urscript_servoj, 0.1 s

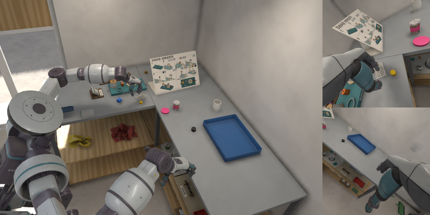R joints 36 109 20 108 99 -67 25, 661 -496 315, 0 0 -100, 100 0 0, 119, tips 21 -14 152, 30 130 154, 6 130 155. L joints 126 63 -85 92 62 -69 50, 870 452 81, -1 0 -100, -96 -29 1, 37, tips 21 -29 153, 34 -85 155, 9 -87 154. Torso joints 265. Base. Camera 212 -1084 1387, 38 65 -66, 88 -48 4
servoj([0.6286, 1.9005, 0.3444, 1.8850, 1.7246, -1.1722, 0.4441]) # right
rq_move(0) # right
set_thumb([0.021, -0.014, 0.152]) # right
set_index([0.030, 0.130, 0.154]) # right
set_middle([0.006, 0.130, 0.155]) # right
servoj([2.1945, 1.0971, -1.4794, 1.6031, 1.0880, -1.2085, 0.8735]) # left
rq_move(176) # left
set_thumb([0.021, -0.029, 0.153]) # left
set_index([0.034, -0.085, 0.155]) # left
set_middle([0.009, -0.087, 0.154]) # left
set_torso([0.265])
set_base([0.000, 0.000, 0.0000])

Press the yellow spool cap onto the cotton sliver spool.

servoj([0.6319, 1.8993, 0.3448, 1.8852, 1.7257, -1.1743, 0.4439]) # right
servoj([2.1775, 1.0383, -1.4918, 1.5881, 1.0703, -1.1865, 0.8896]) # left
rq_move(191) # left
set_thumb([0.021, -0.033, 0.153]) # left
set_index([0.034, -0.082, 0.155]) # left
set_middle([0.009, -0.083, 0.154]) # left
